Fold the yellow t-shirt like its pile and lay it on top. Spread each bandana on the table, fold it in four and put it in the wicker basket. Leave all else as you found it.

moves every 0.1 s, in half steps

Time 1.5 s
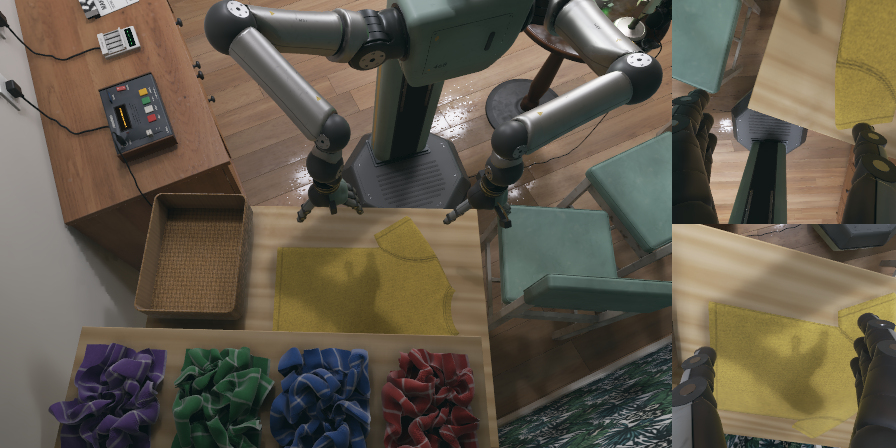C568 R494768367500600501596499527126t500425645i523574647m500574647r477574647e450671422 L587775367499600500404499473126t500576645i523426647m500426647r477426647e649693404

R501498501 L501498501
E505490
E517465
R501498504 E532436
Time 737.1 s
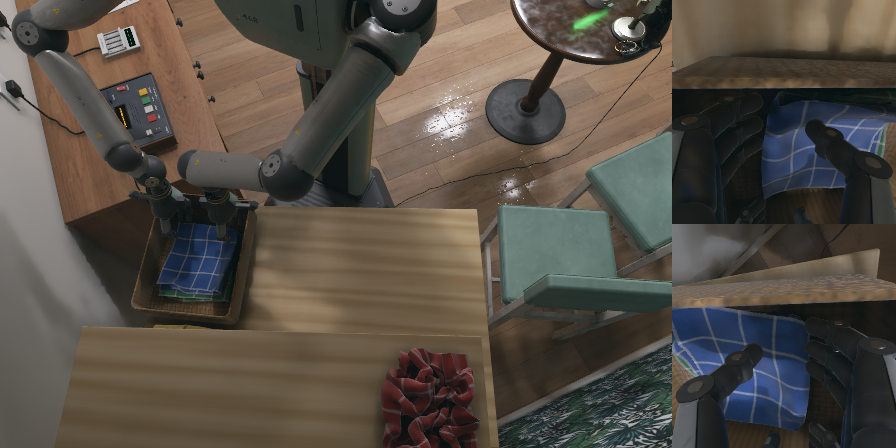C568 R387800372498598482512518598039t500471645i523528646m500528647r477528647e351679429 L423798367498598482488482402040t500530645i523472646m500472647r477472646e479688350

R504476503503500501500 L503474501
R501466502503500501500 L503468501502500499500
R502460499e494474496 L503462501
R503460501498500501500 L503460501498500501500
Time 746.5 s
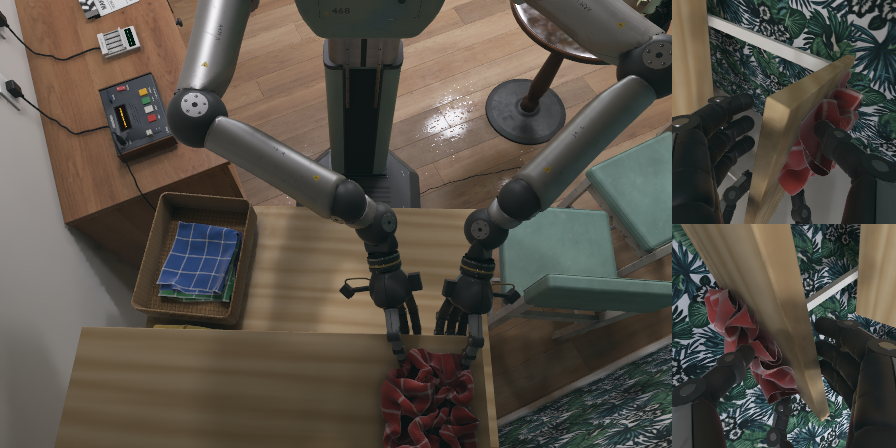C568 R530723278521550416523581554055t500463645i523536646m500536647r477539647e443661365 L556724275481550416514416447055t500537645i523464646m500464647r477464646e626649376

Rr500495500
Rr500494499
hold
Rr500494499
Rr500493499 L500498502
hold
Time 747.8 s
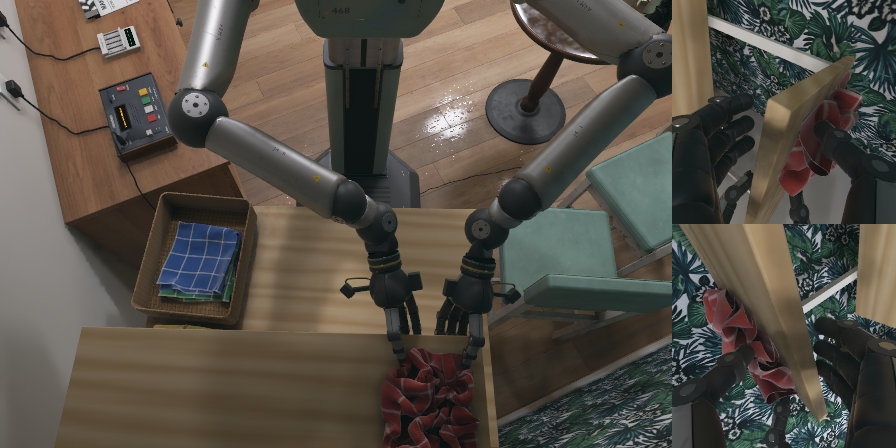C568 R530724278521550416523581554055t500463645i523536646m500536647r477535646e443662365 L556724275481550416514416447055t500537645i523464646m500464647r477464646e626650376

R496514504 L498508504
R496516506 L498508502
R498518506r500502500 L498508502
R498514506r500505501 L498506502
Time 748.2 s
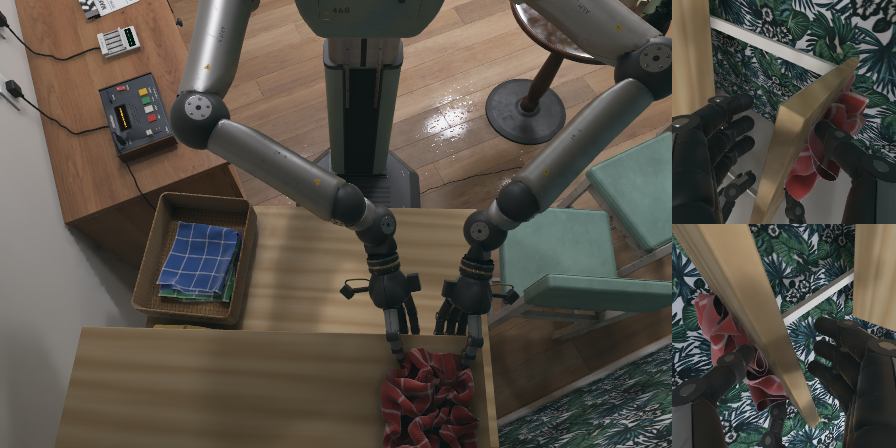C568 R530727279521550416524581554055t500463645i523536646m500536647r477530646e443663365 L556726275481550415514416447056t500538645i523464646m500464647r477464646e626651376

R498510504r500506501 L498504504
L498504504
Lt500498500
Lt500497500
Lt500496500
hold
R494500502t500502500 Lt500495500
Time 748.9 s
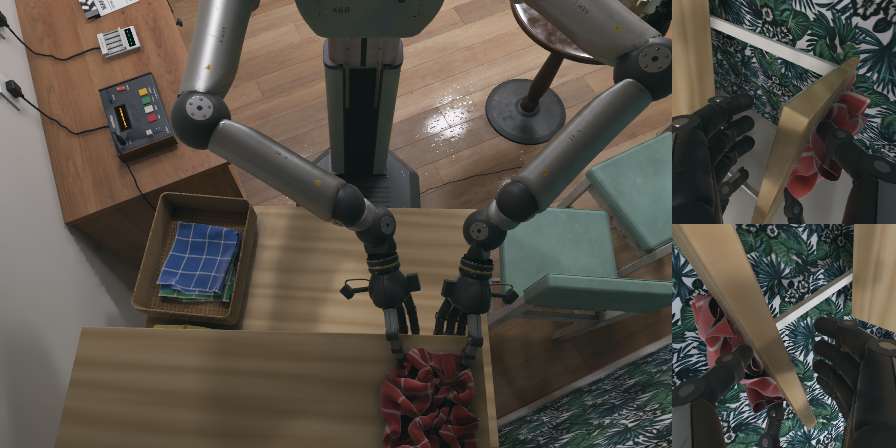C568 R530729279521550416523581554057t500461645i523536646m500536647r477535647e443664365 L556726275481549415514416448058t500540645i523464646m500464647r477464646e626651376

R490500502500500502500 L498502504
R484500502 L498502506
R480500504 L498502508t500494499
R474500504500502502500t500503500 L498502508
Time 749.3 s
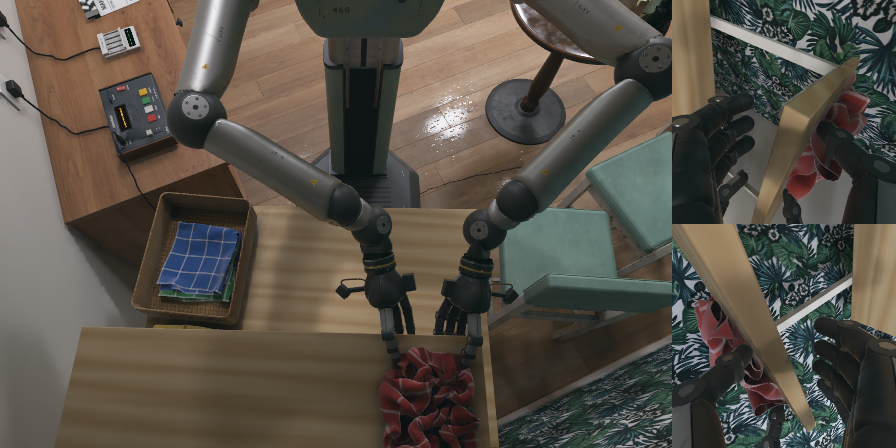C568 R528729279521550416523581554057t500461645i523536646m500536647r477535647e441663365 L556726275481549415514416448058t500540645i523464646m500464647r477464646e626651376

R470500504 L500502510t500493499
R468500506500502502500t500504500 L500502510
R466500507 L500502510t500493499
R464500505500502502500 L498502510
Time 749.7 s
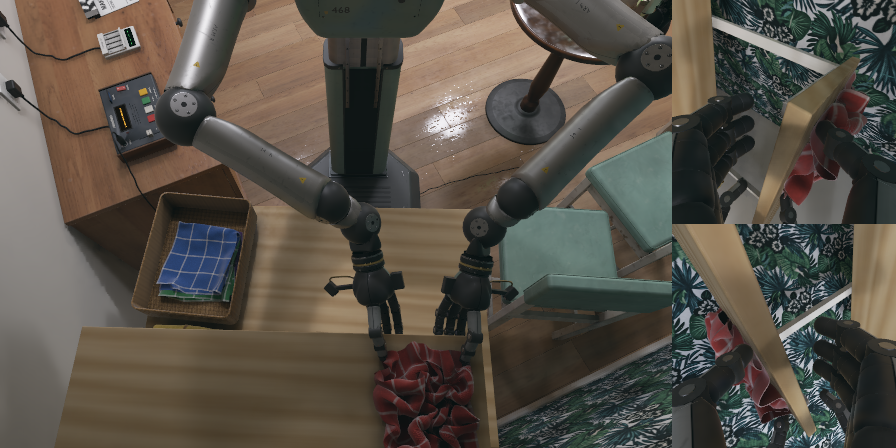C568 R521729280519550415522582553056t500461645i523536646m500536647r477535647e436663366 L556726277481549415514416448057t500539645i523464646m500464647r477464646e627651376

R464502505500502504500 L498502510t500493499
R464502507t500504499 L498504508
R464502507500500502500 L498504508t500493500
R462502505500500504500e480492506 L498504508
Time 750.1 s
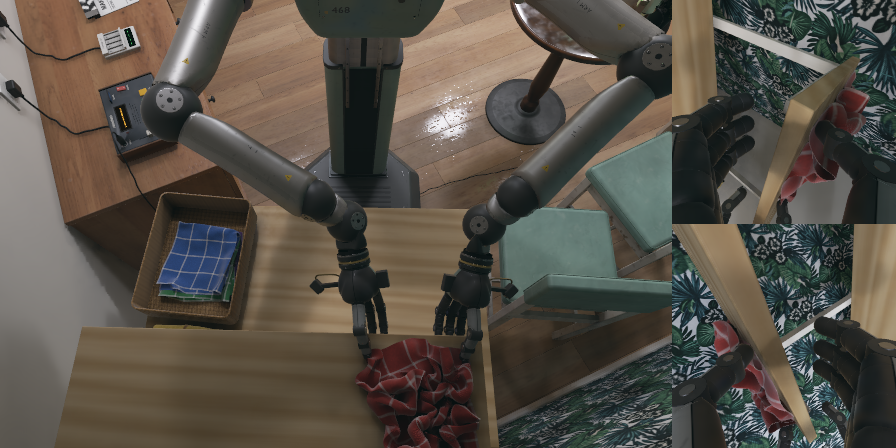C568 R514729281517550415520583553056t500462645i523536646m500536647r477535647e431661368 L556726278481549415514416448057t500538645i523464646m500464647r477464646e627651377

R460502507500502504500e482490506 L500504508
R458502507 L500504508t500492499
R458502507500502502500t500504500 L500504510t500492499
R454502507500502504500 L498504510
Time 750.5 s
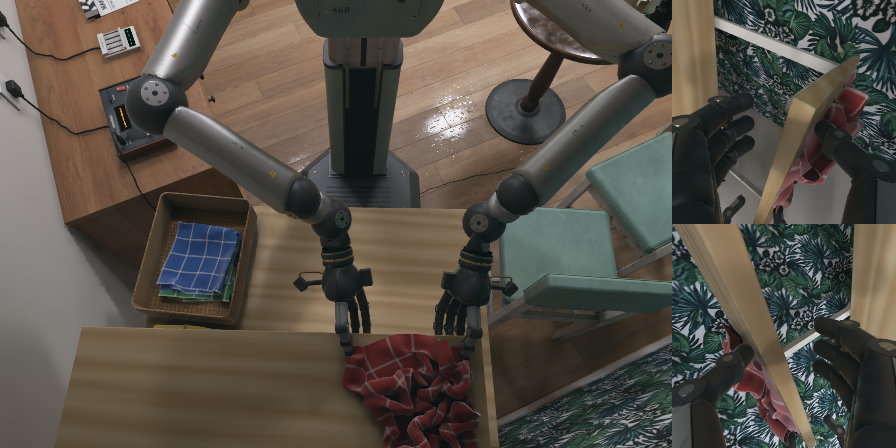C568 R505729282515550414519583552056t500462645i523536646m500536647r477535647e425659370 L556726279481549415514416448056t500538645i523464646m500464647r477464646e628651377

R454502509500500504500 L498504508
R456502507500500504500 L500504508
R454502507500502504500 L500504508t500492499
R456502507500502504500
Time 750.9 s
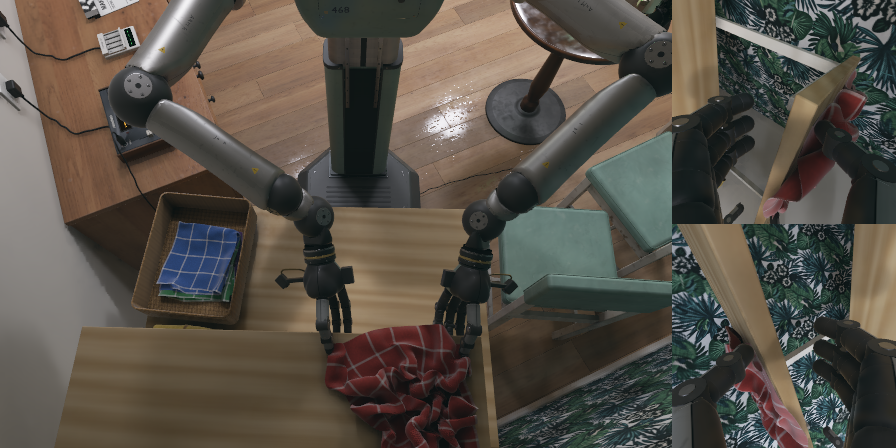C568 R496729283513550414517584551056t500462645i523536646m500536647r477535647e418658373 L556726280481549415514416448056t500538645i523464646m500464647r477464646e628651377

R458502507500502504500 L500504506
R458502507 L500504508
R462502507500502502500
R466500507500502504500e488488506
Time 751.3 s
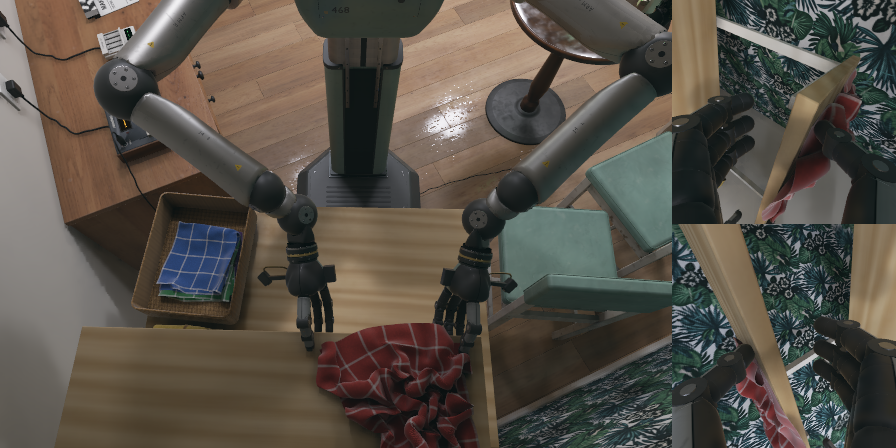C568 R487729284511550414515585551055t500463645i523536646m500536647r477535647e413657376 L556726280481549415514416448056t500538645i523464646m500464647r477464646e629651378

R470500506e488488506 L500504506
R472502504500500502500e484496508
R474502504
R474500504
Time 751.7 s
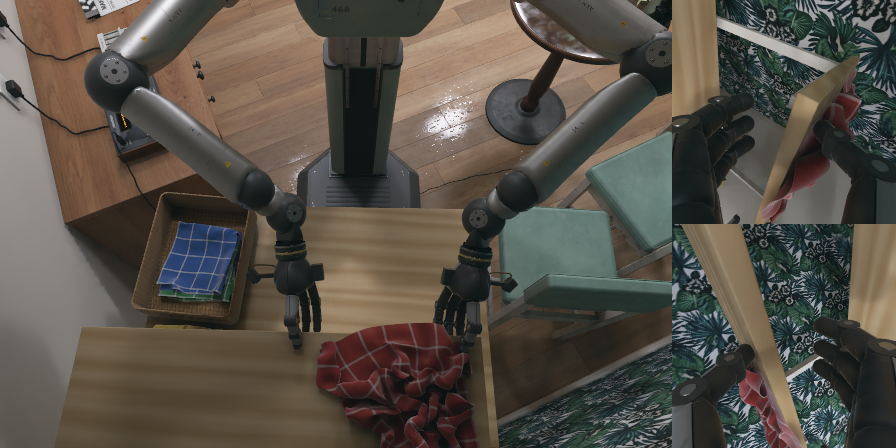C568 R482729285510550414514585550055t500463645i523536646m500536647r477535647e409655378 L556726281481549415514416448055t500537645i523464646m500464647r477464646e629651378

R476500504t500502500
R478500504 L500506504
R476500502
R478502502
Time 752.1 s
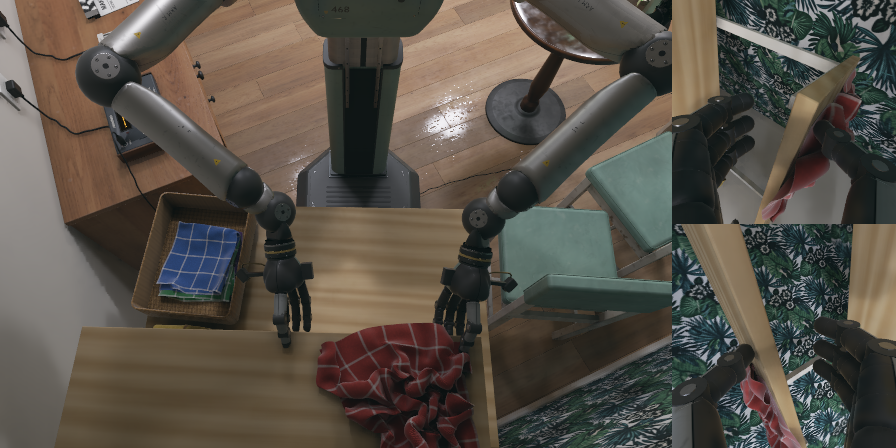C568 R476729286509550414514585551055t500463645i523536646m500536647r477535647e406654380 L556726281481549415514416448055t500537645i523464646m500464647r477464646e629651378

R480502504
R482500504
R484500502 L500506506
R486500502 Lt500494499
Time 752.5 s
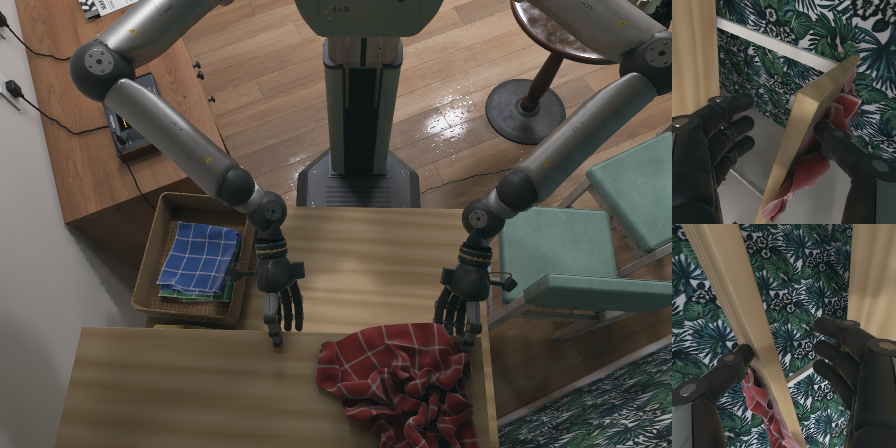C568 R473729286510550414514585551055t500462645i523536646m500536647r477535647e403654382 L556726281481549415514416448055t500537645i523464646m500464647r477464646e629651378

R486500504
R490500504
R492500502
Rt500502499
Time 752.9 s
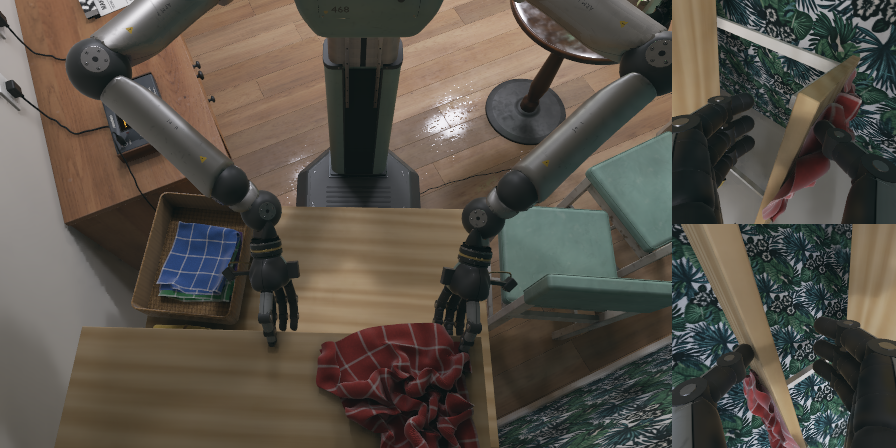C568 R470729286509550414514585551055t500462645i523536646m500536647r477535647e402654384 L556726281481549415514416448056t500538645i523464646m500464647r477464646e629651378

R496500502
hold
hold
hold
R502494500
